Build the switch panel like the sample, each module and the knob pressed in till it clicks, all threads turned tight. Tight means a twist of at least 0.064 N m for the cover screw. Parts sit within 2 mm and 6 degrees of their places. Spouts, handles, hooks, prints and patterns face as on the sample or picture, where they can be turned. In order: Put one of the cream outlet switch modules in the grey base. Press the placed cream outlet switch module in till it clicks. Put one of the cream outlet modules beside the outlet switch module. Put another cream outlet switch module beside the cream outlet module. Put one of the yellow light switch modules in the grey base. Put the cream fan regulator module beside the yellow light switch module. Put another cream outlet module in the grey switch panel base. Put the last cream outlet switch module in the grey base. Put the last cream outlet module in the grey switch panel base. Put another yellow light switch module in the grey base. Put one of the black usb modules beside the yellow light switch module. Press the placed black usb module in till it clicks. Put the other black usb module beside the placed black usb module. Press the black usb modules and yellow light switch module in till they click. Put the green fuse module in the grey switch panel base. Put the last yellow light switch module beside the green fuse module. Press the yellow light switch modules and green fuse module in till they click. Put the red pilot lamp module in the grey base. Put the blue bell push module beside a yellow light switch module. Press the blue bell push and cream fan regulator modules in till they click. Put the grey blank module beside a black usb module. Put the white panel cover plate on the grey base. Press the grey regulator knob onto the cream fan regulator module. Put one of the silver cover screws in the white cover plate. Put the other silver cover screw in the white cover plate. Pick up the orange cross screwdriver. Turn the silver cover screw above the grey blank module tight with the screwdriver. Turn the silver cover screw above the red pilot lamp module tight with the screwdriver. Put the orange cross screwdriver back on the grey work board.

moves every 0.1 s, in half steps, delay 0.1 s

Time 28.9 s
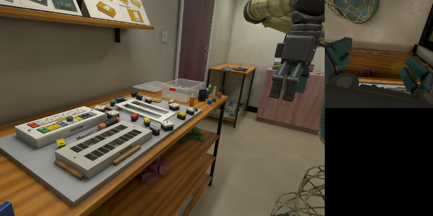C520 R586528373500600500430500428112e605462492

hold
B500500503
B501500509
B502500519
B503500529
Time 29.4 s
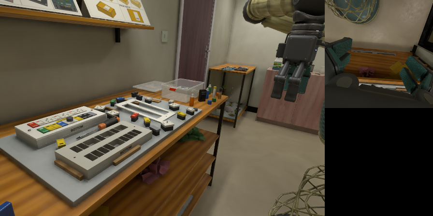C520 R586528371500600500432500427112e604462491

R501500498 B504500537
R501500498 B505500545
B506500554
B506500561
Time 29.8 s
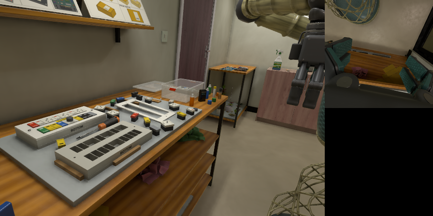C520 R588528359500600500441500419112e593462481

R499500497 B507500566
B508501571
B508501575
B508501577
